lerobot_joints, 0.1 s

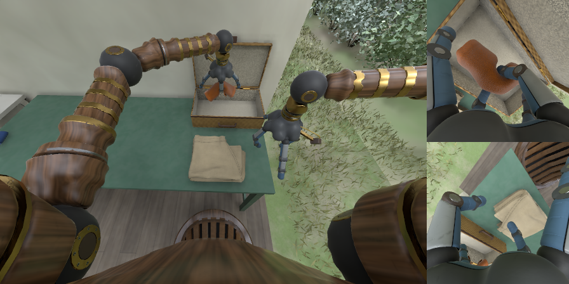R joints 67 106 -93 143 97 -75 -15, 438 -247 1036, 1 0 -100, 1 100 0, 77, tips 0 -48 179, 146 0 158, 0 49 179, -146 0 157. L joints 10 94 -97 66 82 -76 -121, 878 -38 1013, 28 1 -96, 96 1 28, 10, tips 0 10 178, 116 0 177, -8 -20 178, -116 0 177. Torso joints 318. Base. Head 0 56. Camera 108 -2 1550, 55 0 -83, 1 -100 0
{"right_j1.pos": 67.3, "right_j2.pos": 106.4, "right_j3.pos": -92.7, "right_j4.pos": 143.4, "right_j5.pos": 97.2, "right_j6.pos": -75.0, "right_j7.pos": -14.7, "right_grip.pos": 40, "right_thumb_x.pos": 0.0, "right_thumb_y.pos": -48.3, "right_thumb_z.pos": 178.9, "right_index_x.pos": 146.1, "right_index_y.pos": 0.0, "right_index_z.pos": 157.6, "right_middle_x.pos": -0.2, "right_middle_y.pos": 48.7, "right_middle_z.pos": 179.1, "right_ring_x.pos": -145.5, "right_ring_y.pos": -0.2, "right_ring_z.pos": 157.5, "left_j1.pos": 10.0, "left_j2.pos": 93.6, "left_j3.pos": -97.1, "left_j4.pos": 66.3, "left_j5.pos": 81.7, "left_j6.pos": -76.4, "left_j7.pos": -120.9, "left_grip.pos": 5, "left_thumb_x.pos": 0.0, "left_thumb_y.pos": 9.5, "left_thumb_z.pos": 178.1, "left_index_x.pos": 116.1, "left_index_y.pos": -0.1, "left_index_z.pos": 176.7, "left_middle_x.pos": -7.6, "left_middle_y.pos": -20.3, "left_middle_z.pos": 178.3, "left_ring_x.pos": -115.5, "left_ring_y.pos": 0.0, "left_ring_z.pos": 176.9, "t1.pos": 318.2, "forward.pos": 0.0, "left.pos": 0.0, "turn_left.pos": 0.0, "pan.pos": 0.3, "tilt.pos": 56.1}

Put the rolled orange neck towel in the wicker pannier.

{"right_j1.pos": 67.3, "right_j2.pos": 106.4, "right_j3.pos": -92.6, "right_j4.pos": 143.4, "right_j5.pos": 97.3, "right_j6.pos": -75.0, "right_j7.pos": -14.7, "right_grip.pos": 40, "right_thumb_x.pos": 0.0, "right_thumb_y.pos": -47.7, "right_thumb_z.pos": 178.7, "right_index_x.pos": 145.3, "right_index_y.pos": 0.0, "right_index_z.pos": 158.1, "right_middle_x.pos": -0.2, "right_middle_y.pos": 48.5, "right_middle_z.pos": 179.2, "right_ring_x.pos": -145.3, "right_ring_y.pos": -0.2, "right_ring_z.pos": 157.7, "left_j1.pos": 8.8, "left_j2.pos": 91.9, "left_j3.pos": -97.4, "left_j4.pos": 63.8, "left_j5.pos": 79.6, "left_j6.pos": -73.3, "left_j7.pos": -123.8, "left_grip.pos": 0, "left_thumb_x.pos": 0.0, "left_thumb_y.pos": 3.1, "left_thumb_z.pos": 174.8, "left_index_x.pos": 116.3, "left_index_y.pos": -0.1, "left_index_z.pos": 176.8, "left_middle_x.pos": 0.0, "left_middle_y.pos": -10.2, "left_middle_z.pos": 173.6, "left_ring_x.pos": -116.3, "left_ring_y.pos": 0.0, "left_ring_z.pos": 176.9, "t1.pos": 318.1, "forward.pos": 0.0, "left.pos": -0.1, "turn_left.pos": 0.0, "pan.pos": 0.3, "tilt.pos": 56.1}
